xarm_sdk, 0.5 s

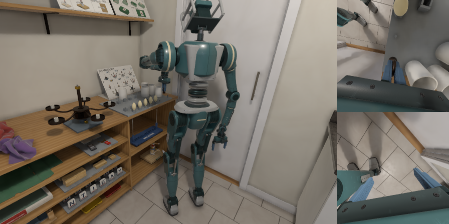R 83 -329 482, 0 0 -100, 0 -100 0, 110. L 537 63 906, 0 -1 -100, 83 56 0, 7. Base. Camera -1064 561 1421, 86 -30 -41, -31 -95 5
right.set_servo_cartesian([82.9, -329.1, 481.9, 179.8, -0.2, 0.2])
right.set_gripper_position(850)
left.set_servo_cartesian([536.8, 62.9, 906.1, -179.8, 0.5, 124.2])
left.set_gripper_position(57)
base.move(0.0, 0.0, 0.0)

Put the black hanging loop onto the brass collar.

right.set_servo_cartesian([82.7, -329.3, 482.0, 179.8, -0.2, 0.2])
left.set_servo_cartesian([537.1, 63.0, 905.9, -179.9, 0.6, 124.2])
left.set_gripper_position(0)
base.move(-5.9, 14.3, 3.2)
